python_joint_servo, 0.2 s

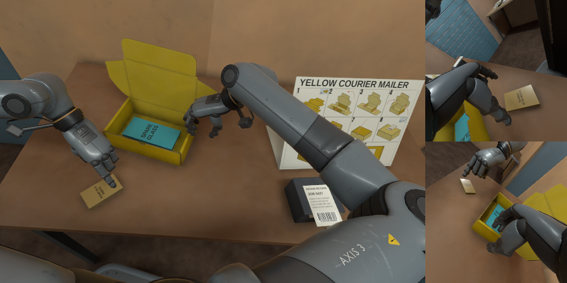R joints 59 68 -61 106 112 -59 -51, 535 -138 139, 0 0 -100, -3 100 0, 37, tips 17 20 123, 26 73 125, 6 74 125, -15 73 121. L joints 35 69 -50 136 95 -60 -47, 358 81 99, 0 -4 -100, 32 95 -4, 64, tips 17 9 123, 28 -100 125, 6 -44 75, -13 -41 67. Torso joints 644. Base. Camera 124 -216 654, 60 7 -80, 25 -96 11
right.servo_j([1.038, 1.182, -1.073, 1.845, 1.951, -1.038, -0.885])
right.gripper.move(0.037)
right.move_thumb(0.017, 0.020, 0.123)
right.move_index(0.026, 0.073, 0.125)
right.move_middle(0.006, 0.074, 0.125)
right.move_ring(-0.015, 0.073, 0.121)
left.servo_j([0.608, 1.213, -0.881, 2.373, 1.665, -1.042, -0.825])
left.gripper.move(0.064)
left.move_thumb(0.017, 0.009, 0.123)
left.move_index(0.028, -0.100, 0.125)
left.move_middle(0.006, -0.044, 0.075)
left.move_ring(-0.013, -0.041, 0.067)
torso.move(0.644)
base.move(0.000, 0.000, 0.000)

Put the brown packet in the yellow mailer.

right.servo_j([1.038, 1.182, -1.073, 1.844, 1.951, -1.038, -0.885])
left.servo_j([0.593, 1.176, -0.936, 2.350, 1.663, -1.098, -0.980])
left.move_thumb(0.017, 0.009, 0.124)
left.move_index(0.029, -0.101, 0.125)
left.move_middle(0.006, -0.044, 0.074)
